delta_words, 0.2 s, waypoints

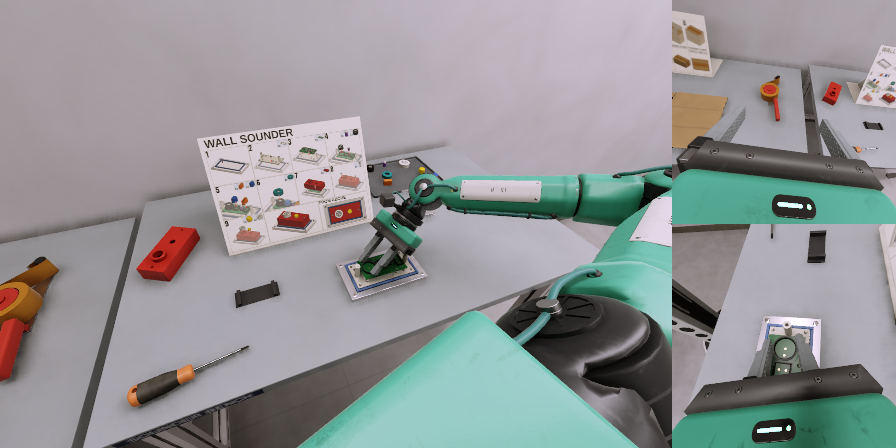R 81 502 407, -59 70 -40, -57 -1 82, 34. L -595 219 -12, -25 50 83, 96 2 28, 110. Base. Head -34 43. Camera 553, 0 68 74, 100 0 0

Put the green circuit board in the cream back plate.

R down 8 tipaway 0 close 34 L right 0 tipaway 0 B500500500
